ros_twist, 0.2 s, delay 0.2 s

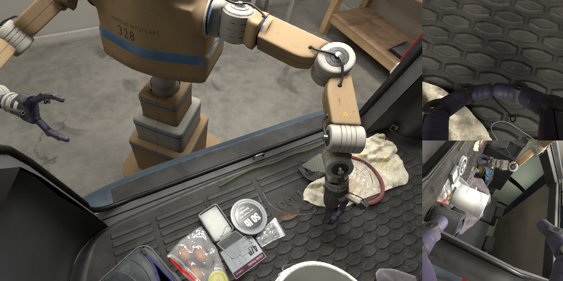R 432 -92 217, -4 100 0, -41 -1 91, 112, tips 0 -65 146, 0 64 147. L 336 758 44, 23 41 -88, 87 -49 0, 0, tips 0 7 130, 0 -5 130. Camera 726 440 800, -55 -16 -82, -36 93 6

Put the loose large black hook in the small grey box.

right_twist: {linear: {x: 0.001, y: 0.001, z: 0.000}, angular: {x: 0.00, y: 0.00, z: 0.00}}
right_gripper: {position: 0.112}
right_thumb: {thumb_x: 0.000, thumb_y: 0.000, thumb_z: 0.000}
right_index: {index_x: 0.000, index_y: 0.000, index_z: 0.000}
left_twist: {linear: {x: 0.000, y: 0.000, z: 0.000}, angular: {x: 0.00, y: 0.00, z: 0.00}}
left_gripper: {position: 0.000}
left_thumb: {thumb_x: 0.000, thumb_y: 0.007, thumb_z: 0.003}
left_index: {index_x: 0.000, index_y: -0.017, index_z: 0.010}
